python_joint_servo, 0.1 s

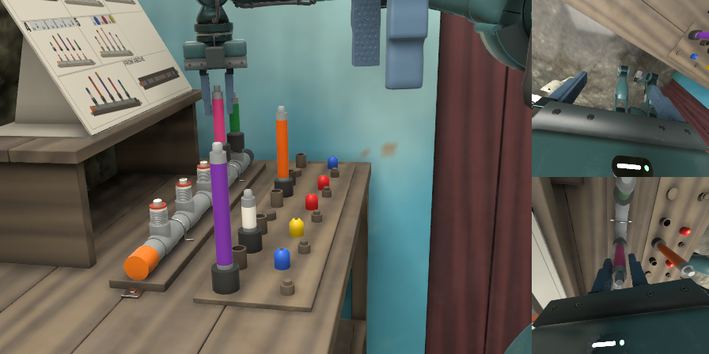R joints 108 58 -110 69 -80 89 -83, 524 -453 170, 0 0 -100, -100 -5 0, 29. L joints 128 54 -98 112 -60 102 -120, 368 224 321, 0 0 -100, 0 -100 0, 110. Torso joints 359. Base. Camera 453 629 365, -1 -96 -29, -100 2 -4
right.servo_j([1.878, 1.005, -1.925, 1.197, -1.388, 1.547, -1.457])
right.gripper.move(0.029)
left.servo_j([2.239, 0.942, -1.713, 1.962, -1.054, 1.788, -2.091])
left.gripper.move(0.110)
torso.move(0.359)
base.move(0.000, 0.000, 0.000)

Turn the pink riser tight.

right.servo_j([1.856, 1.011, -1.887, 1.201, -1.408, 1.558, -1.929])
